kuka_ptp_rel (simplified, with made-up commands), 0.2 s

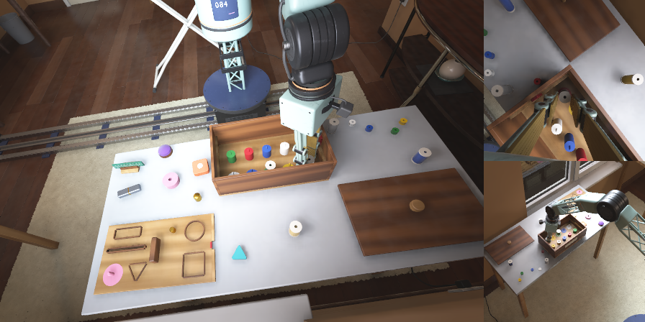R joints -7 64 71 6 40 -41, 1015 147 799, 8 7 -99, 69 -72 0, 34. Torso joints 160. Camera 1353 -27 1363, -54 -2 -84, 13 99 -10

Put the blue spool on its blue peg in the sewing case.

PTP_REL {A1 0.00, A2 -0.82, A3 0.16, A4 -0.07, A5 0.65, A6 0.10}
GRIP(44.0)
